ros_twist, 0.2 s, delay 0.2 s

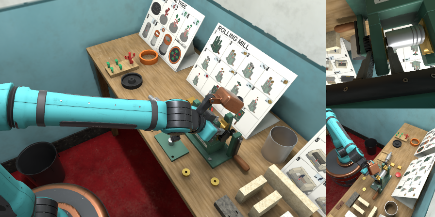R 685 -271 157, 73 -12 -67, 16 99 0, 29. Camera 226 -553 800, 43 53 -73, 77 -64 0

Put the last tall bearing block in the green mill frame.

twist: {linear: {x: 0.000, y: 0.000, z: 0.000}, angular: {x: 0.00, y: 0.00, z: 0.00}}
gripper: {position: 0.044}
